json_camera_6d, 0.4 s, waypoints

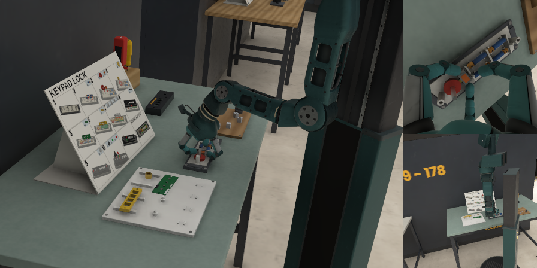R 5 54 1672, 0 68 73, 97 -18 17, 37, tips 0 -27 136, 22 13 136, -23 14 136. Base. Camera 744, 9 -91 -40
{"arm": {"position": [0.005, 0.054, 1.672], "rotation": [-0.250, -0.706, 0.662, 0.968, -0.179, 0.174], "gripper": 0.037, "thumb": [0.000, -0.027, 0.136], "index": [0.022, 0.013, 0.136], "middle": [-0.023, 0.014, 0.136]}, "base": [0.000, 0.000, 0.000]}

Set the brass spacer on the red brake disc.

{"arm": {"position": [0.002, 0.030, 1.657], "rotation": [-0.250, -0.706, 0.662, 0.968, -0.179, 0.174], "gripper": 0.031, "thumb": [0.000, -0.024, 0.135], "index": [0.019, 0.011, 0.135], "middle": [-0.020, 0.012, 0.135]}, "base": [0.000, 0.000, 0.000]}
